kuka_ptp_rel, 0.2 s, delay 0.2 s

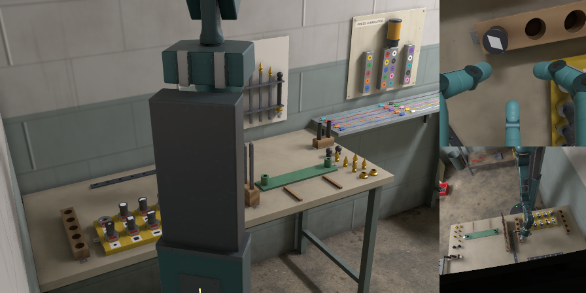R joints -37 34 75 -23 -77 -146, 527 283 119, -2 -2 -100, -100 -2 2, 54, tips 0 -35 152, 30 18 152, -30 18 152. Torso joints 731. Base. Camera -1087 -334 990, 87 25 -42, 26 -96 -3

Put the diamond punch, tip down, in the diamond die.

PTP_REL {A1 0.86, A2 0.42, A3 -1.65, A4 0.40, A5 1.57, A6 -0.32}
GRIP(54.1)
